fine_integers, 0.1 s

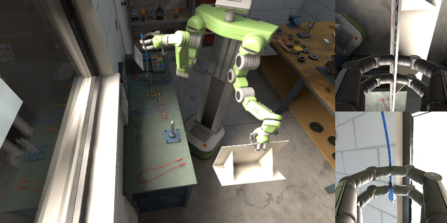R 454 -326 669, 29 -92 -26, 95 30 0, 0, tips 18 -6 130, 18 5 130, -18 10 128, -18 -11 128. L 366 494 240, 0 1 -100, 70 72 1, 0, tips 18 13 130, 18 -2 129, -18 -2 129, -18 13 130. Base. Camera 1126 437 1250, -48 -41 -78, -64 77 -1
45422,-32643,66881,11379,15573,-8698,0,1818,-598,12951,1842,539,12991,-1842,1005,12841,-1842,-1078,12840,36611,49395,23996,11843,29083,112,0,1842,1256,12953,1842,-165,12871,-1842,-169,12876,-1842,1285,12965,0,0,0

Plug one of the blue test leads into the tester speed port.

45307,-32465,69664,11307,15526,-8695,0,1844,1324,11279,1842,-2440,10293,-1842,-1908,10516,-1842,1897,10518,36597,49371,24102,11838,29070,152,0,1842,272,12424,1842,1641,11222,-1842,1535,11375,-1842,-395,12030,10,12,-1
